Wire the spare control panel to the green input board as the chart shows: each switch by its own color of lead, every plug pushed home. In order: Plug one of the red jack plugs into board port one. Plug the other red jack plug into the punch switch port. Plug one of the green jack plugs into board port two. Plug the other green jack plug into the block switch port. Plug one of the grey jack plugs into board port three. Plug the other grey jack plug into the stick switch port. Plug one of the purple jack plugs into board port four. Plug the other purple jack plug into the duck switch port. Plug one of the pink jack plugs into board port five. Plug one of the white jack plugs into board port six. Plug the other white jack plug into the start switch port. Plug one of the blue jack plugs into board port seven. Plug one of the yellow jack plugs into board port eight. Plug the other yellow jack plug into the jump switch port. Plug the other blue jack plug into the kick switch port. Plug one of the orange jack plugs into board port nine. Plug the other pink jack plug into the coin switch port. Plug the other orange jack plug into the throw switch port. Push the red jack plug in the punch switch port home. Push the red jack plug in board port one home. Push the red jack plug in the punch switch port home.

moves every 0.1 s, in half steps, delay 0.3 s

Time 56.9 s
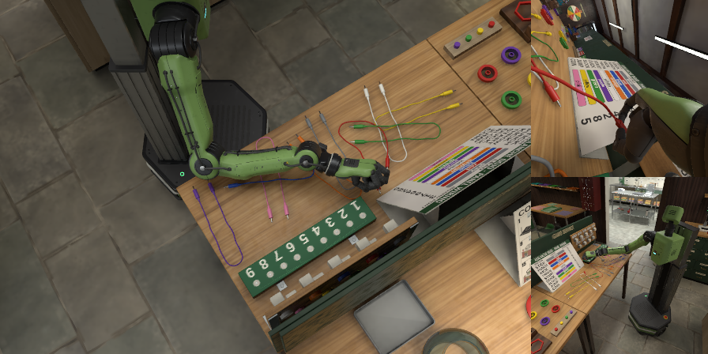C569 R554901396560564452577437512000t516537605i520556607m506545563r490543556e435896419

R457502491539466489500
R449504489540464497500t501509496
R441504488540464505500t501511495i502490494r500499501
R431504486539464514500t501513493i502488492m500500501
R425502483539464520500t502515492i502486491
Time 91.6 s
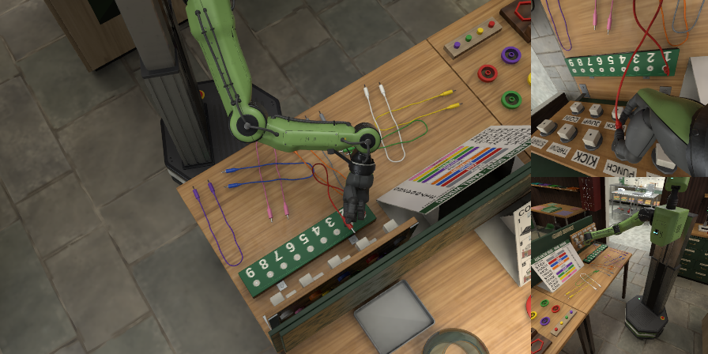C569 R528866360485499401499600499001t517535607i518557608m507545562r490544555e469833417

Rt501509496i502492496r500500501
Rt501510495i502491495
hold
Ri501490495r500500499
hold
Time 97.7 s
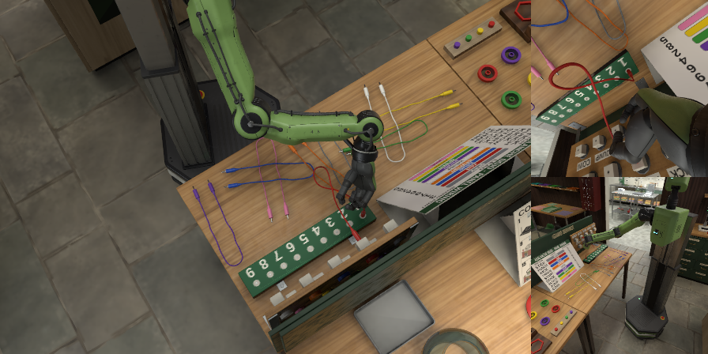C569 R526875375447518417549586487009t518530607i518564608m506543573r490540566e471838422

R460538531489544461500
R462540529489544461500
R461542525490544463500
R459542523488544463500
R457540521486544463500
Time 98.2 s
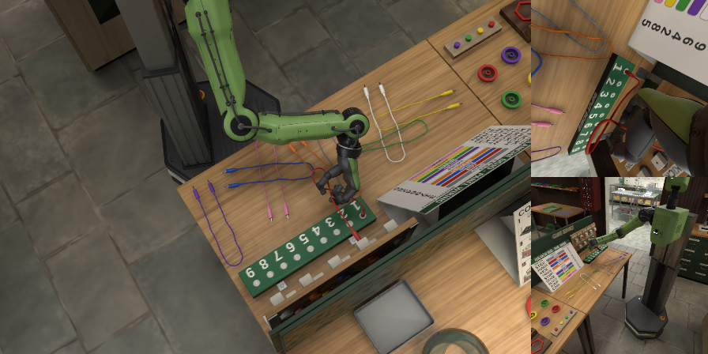C569 R514886385427535441565562456009t518530607i518564608m506543574r490540566e463841422

R457540519486544463500
R457540515484544463500
R455540513484544463500
R453540511482544463500
R450540507480544463500
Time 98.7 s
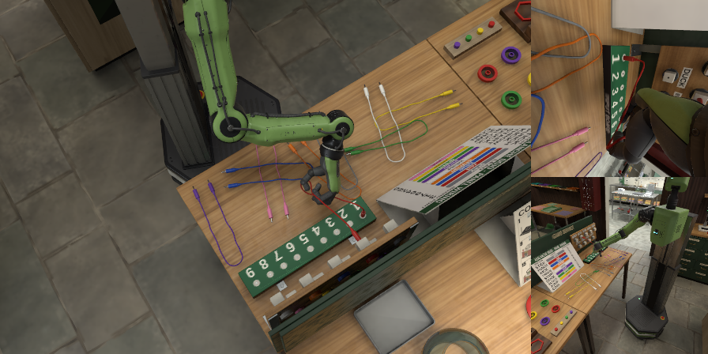C569 R502899392424557468555529422009t518530607i518564608m506543574r490540566e454844423

R450538501480544463500
R450536499478544465500
R446534497476544465500
R436536496474544466500
R426538497474542468500r501498498
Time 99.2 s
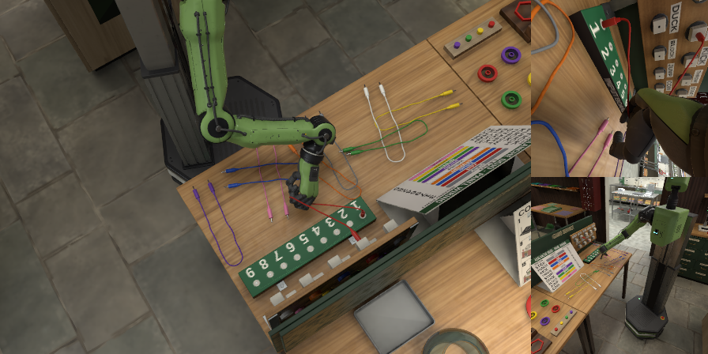C569 R491909394436574482528501404009t518530607i518564608m506543574r490541566e447845424

R430530503483530479500r501497497
R490494503500500498500r502496496 B500500500
R492494505502498498500m500500502r502495495
Rm500500502r503496495
Rr502497497
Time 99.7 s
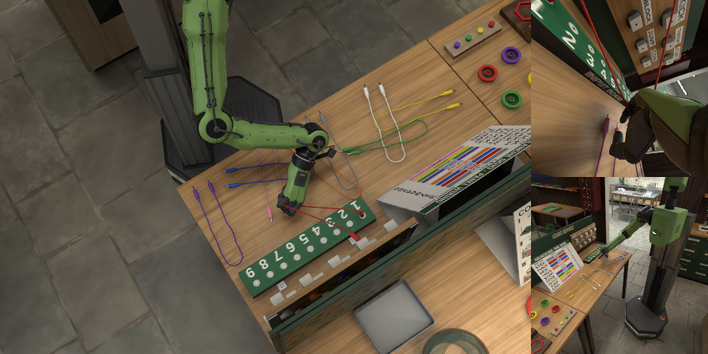C569 R488914392447584484501482402009t518530607i518564608m506544573r488543569e443845424

Rm500500503r502497497
hold
R476508506
R478508505m499501503r502498497
R480508503498504496500
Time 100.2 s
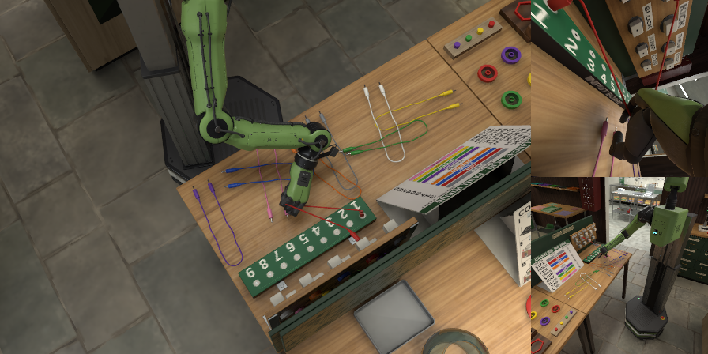C569 R489912391447584484503483401008t518530607i518564608m507543574r490540566e445845423

R482508503
R484508505
R484506505
R484506505m499502503
R486506503
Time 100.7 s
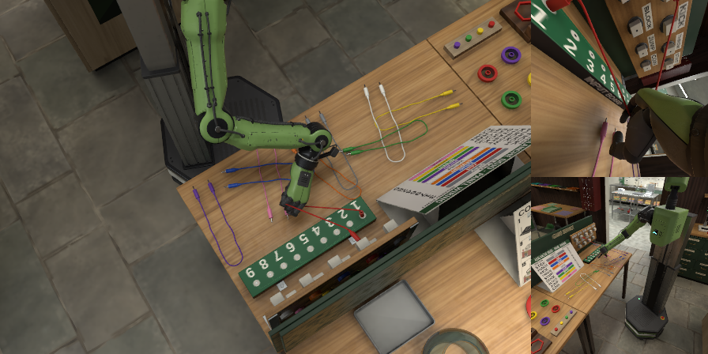C569 R489912391447583484502483401008t518530607i518564608m506543574r490540566e445845423

R488506503
R490504503r501499498
R503494508
R517484513500502496500
R527478516m500502503
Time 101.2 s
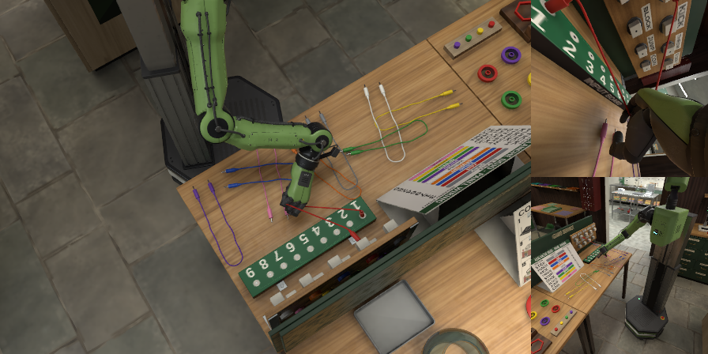C569 R490912391447584484502483402009t518530607i518564608m506543574r491540565e446845424

R531474514500500496500r500499499
R535472512502500496500
R535472512m500501502
R522482507
hold
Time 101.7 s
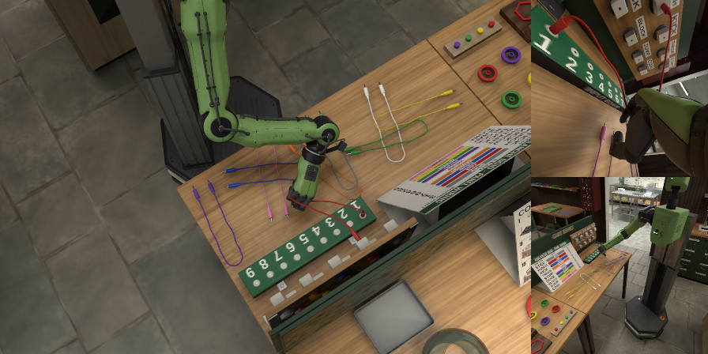C569 R496906394449585485501483401009t518530607i518564608m506544575r491539565e450845424

Rm500501501r499500500
hold
Rm500500499r500501501
Rt500497504i499504506m499499502r500501502
Rt500486514i499517516m499503520r500499514
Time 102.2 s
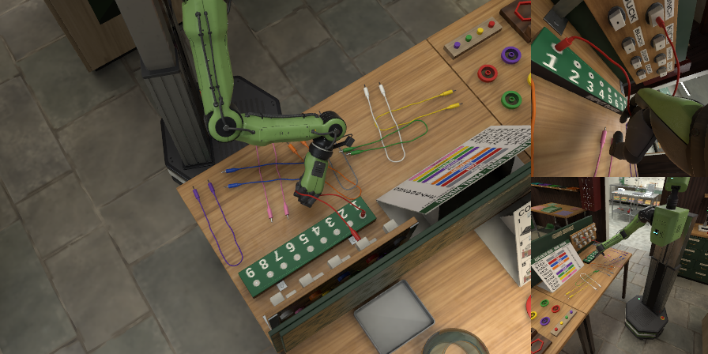C569 R499904395450585486501484401009t518530607i518564608m507544576r490539565e452845424

Rt501472517i501531516m498526542r498512540
Rt499469512i503534508m498552544r498540552
Rt499475502i504521500m499552526r498564536
Rt497487499m501539507r499546513
Rt498493498i502502500m502525499r499531498
Rm503517497r499521495
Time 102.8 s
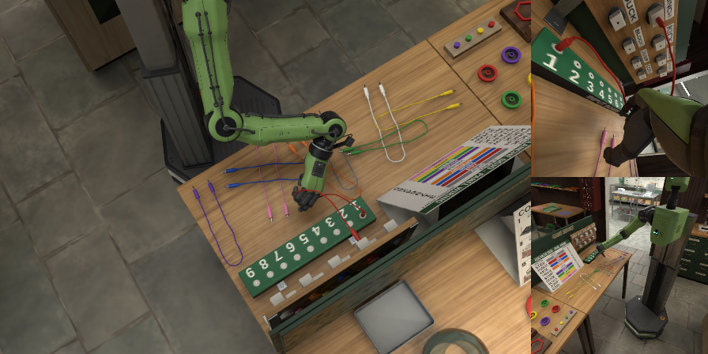C569 R500904395450585486501484401064t518502625i518597625m503567618r488554610e452845424

Rm503511497r498516495
Ri500497501m504506498r498509497
R502496500i500496501m504502499r497504499
R514478503498494496500i500496501m504500500r497501500
R528458506497486492500i499497501m504498501
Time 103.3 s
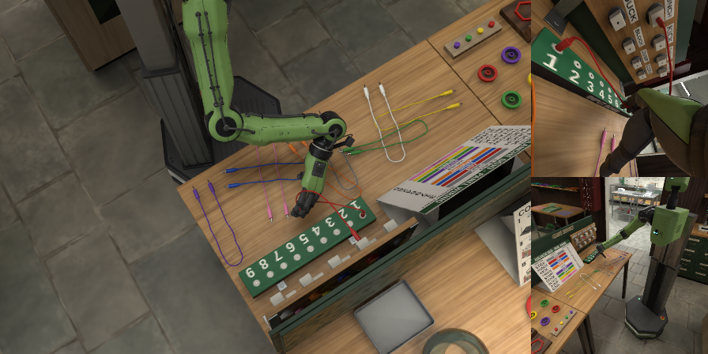C569 R500904395450585486501484401096t515488623i522609623m503612624r489613620e452845424

R533448510497480490500m504497501r496498501
R531448514495480490500m505496501r496495501
R529446518495480488500i500498500m505496501r496495501
R525446518495480488500i500498500m505496501r496495501
R519444517493480488500i500498500m505496501r496497501
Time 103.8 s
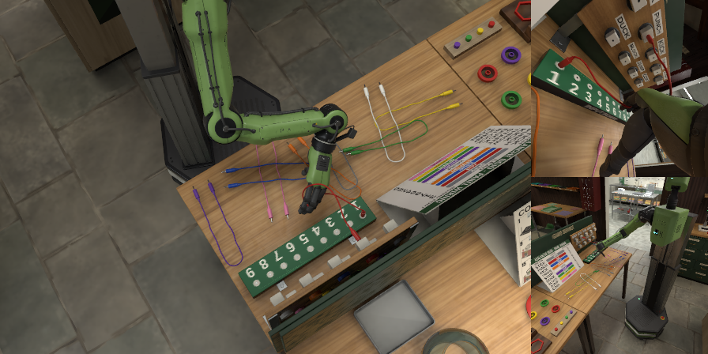C569 R505895396456587479510481402096t515488623i521605624m503611624r489614620e452841420

R515442515491478487500i499498501r496498501
R511442517491478487500i499496501m505498501r496499501
R507442522491476487500i499496501
R504442530491476487500i498495501m505500500r495500500
R500444534493478486500i497495501
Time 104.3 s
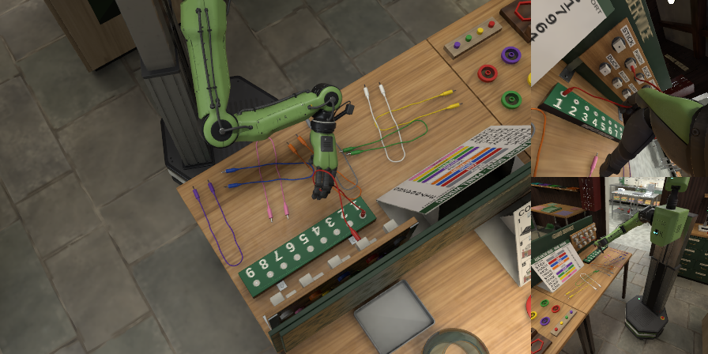C569 R511882399470590467525474407096t515488623i521602625m503606625r488607621e450834414

R494458526495488490500i497493502m504504499
Ri496492502m503507498r494502499
Ri496490502m503509497r494503499
Ri495489502m503511497
Rm502512497r493504499
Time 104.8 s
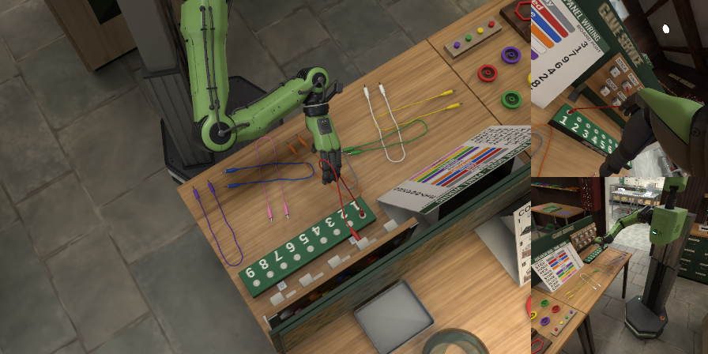C569 R515872404485590459540467414096t515488623i523602625m505600627r489604622e448824408

Rm502513497r493504499
Rm502514496
Rm502514496r492504499
Ri496489502m502515495
hold
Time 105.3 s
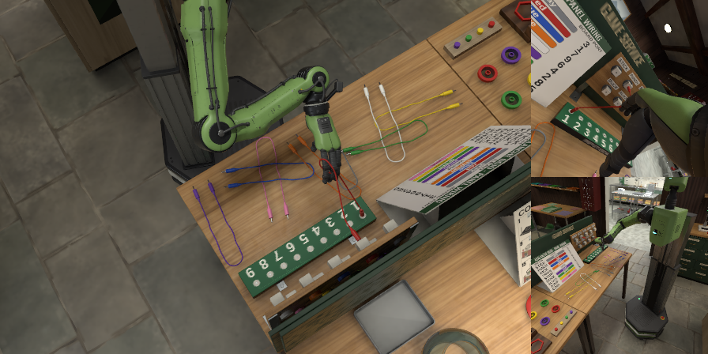C569 R515872405485590460540469414096t515488623i521602625m505601627r489606622e448825408

Rm502515495r492501499
Rm501515495
Rm501516495
hold
R488472503m502516495r493500499
R496482498495502492500
R508494493497500492500r493500500
R513508491501500492500i498488503m502515495
R515520487504500494500i500489503
R517530485506500496500i502488503
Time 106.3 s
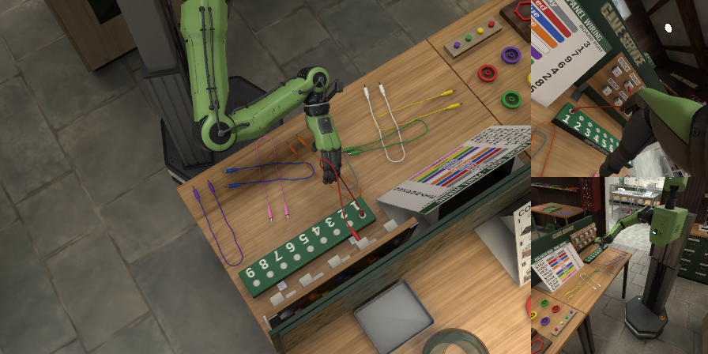C569 R516873405485591461540469414096t515488623i519603624m504606626r487607621e449826409

R519538485508500497500i503488503m503512495
R515528491i502493501m505506497r495499501
Ri502498500m506502498r496497502
Ri501500500m506500499
R498498502500500500500i501506499m507499500r497495502
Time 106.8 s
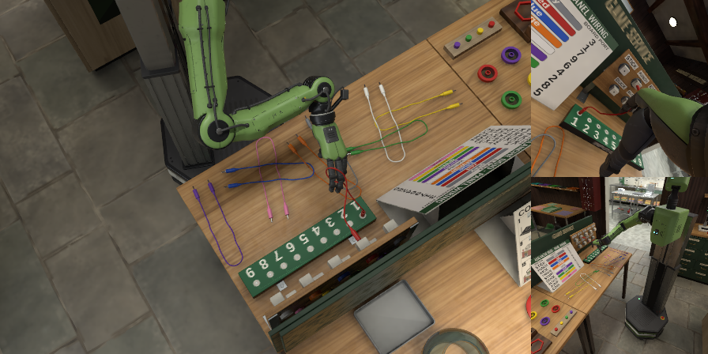C569 R520880402488593465540473412096t515488623i519594627m501616623r485610620e449830411

Ri500512498m507499501r497495502
Ri500511498m507498501r497495502
Ri500507498m507498501r497495501
Ri500501499m501506500r501497500
Ri501498501m501516495r500491501
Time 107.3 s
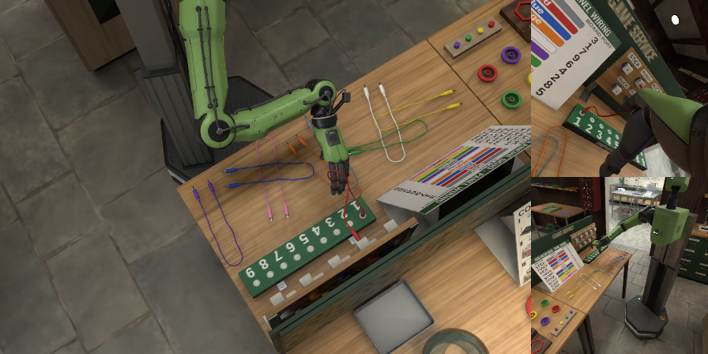C569 R521881402488593466540473412096t515488623i521602625m502611624r486608622e449831412

Ri501484503m501516494r499484503
Ri501484503m502516493r498484502
Ri500484502m502514493r499484501
Ri499487501m501511495r501484500
Ri499490500m500508496r501484499
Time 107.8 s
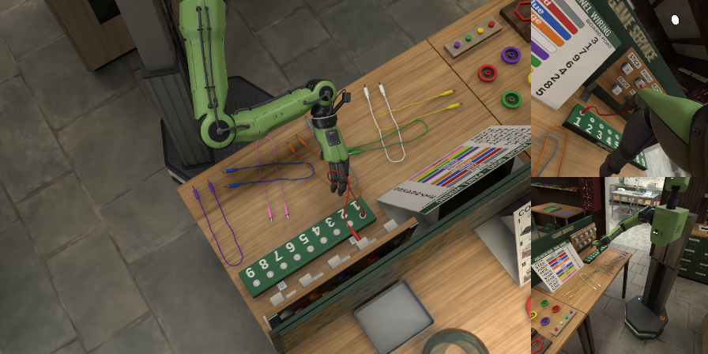C569 R521881402488593466540473412096t515488623i522593627m503624620r487594624e449831412

Ri500491500m500508496r501487498
Ri500492500m499508495r500492498
Ri500491500m499508495
Rm499508494
Rm500508494
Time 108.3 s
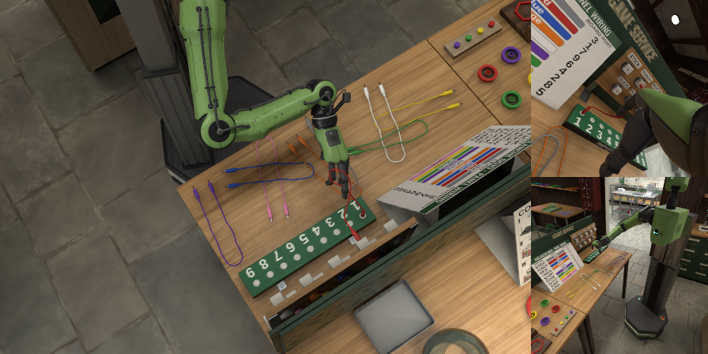C569 R521881402488593466540474412096t515488623i522583628m505634616r487572623e449831412

Ri499491499m500508494
hold
Ri499490499m499508494
Ri499489499m499508494
Ri499513498m499489506r500492500
Ri499516498m499485509r501486495
Ri500516498m499485509r501486495
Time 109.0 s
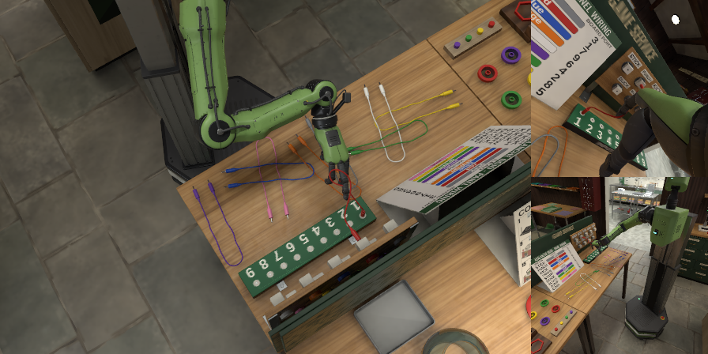C569 R521881402488593466540474412096t515488623i522582628m505639614r487568622e449831412

Ri502516496m500485506r501486493
Ri503516495r501489495
Ri502515495m500492502
Ri502514493m500494500
Ri501511494m500494500
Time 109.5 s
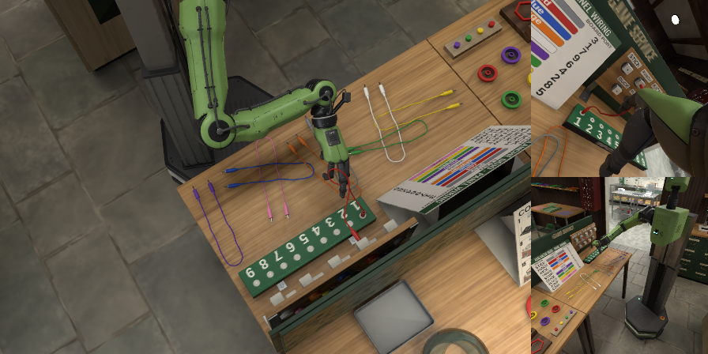C569 R521881402488593466540473412096t515488623i522601625m504622624r488551616e449831412

Ri501510494m500495500
Ri501511492m500495500
Ri501509493
Ri501509492
Ri501510491
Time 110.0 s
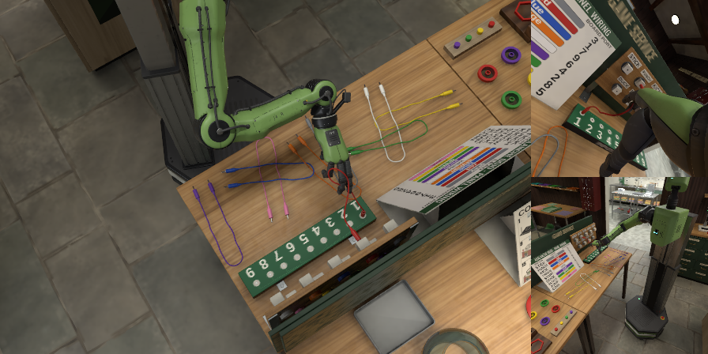C569 R521881402488593466540473412096t515488623i525625614m504609625r489544613e449831412

Ri501510490
Ri501507492
hold
R502500502
hold
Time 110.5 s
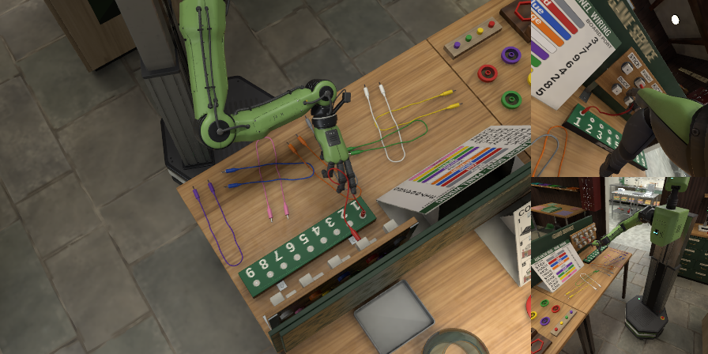C569 R521881402488593466540473412096t515488623i527641600m504606625r489544613e449831412

hold
hold
Rm500489500r502490492
Rm500484501r502489491
Rm499485501r502489490
Rm499484499r501491489
